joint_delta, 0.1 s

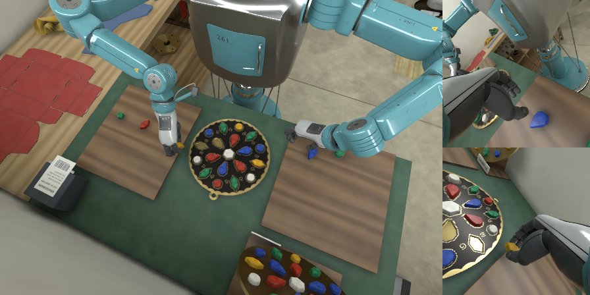R joints 110 29 -110 114 54 -62 81, 514 -56 57, -1 0 -100, 95 30 -1, 17, tips 15 30 124, 22 62 125, 4 62 125. L joints 111 80 -111 114 125 -71 -81, 366 303 57, -1 -1 -100, 27 96 -1, 36, tips 15 -21 124, 21 -72 126, 4 -72 126. Torso joints 238. Base. Camera 720 236 732, -34 -22 -92, -39 92 -7

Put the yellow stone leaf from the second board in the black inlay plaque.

R483404510510479389663485t501510497i500493498m500497499 L502533502480494476480501t500500500i500500500m500500500
